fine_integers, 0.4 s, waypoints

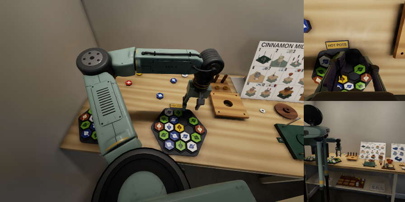R 532 -261 66, 0 0 -100, -32 -95 0, 50. Base. Head -10 52. Camera 230 -13 541, 61 -11 -79, -17 -98 0
53247,-26133,6618,30989,-5025,12,5039,0,0,0,-1745,9054

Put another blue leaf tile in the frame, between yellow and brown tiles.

69090,-25884,6797,30162,-8812,30,5040,2,0,0,-1744,9051
